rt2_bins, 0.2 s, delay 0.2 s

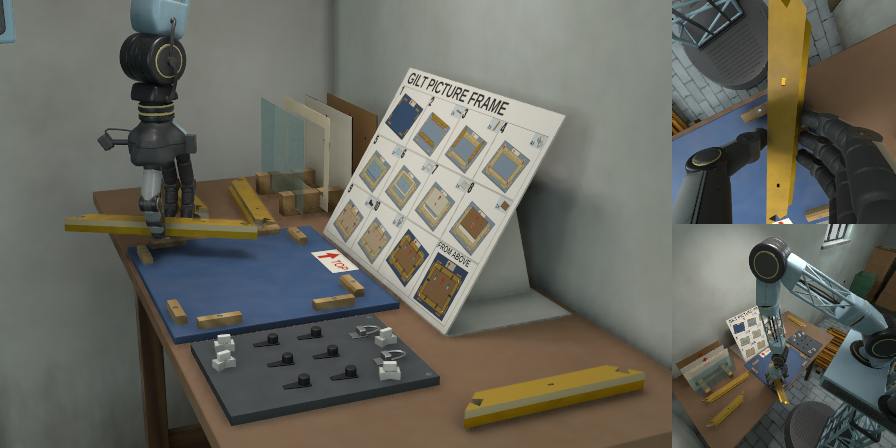R 419 151 58, 0 0 -100, 55 83 0, 36, tips 0 -31 175, 30 29 178, 0 29 178, -30 29 178. Base. Camera 26 -1308 538, 42 85 -31, 90 -45 0

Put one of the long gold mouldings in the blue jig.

0 125 97 128 128 128 73 219 128 128 128 128 128 128 128 128 128 128 128 128 128 128 128
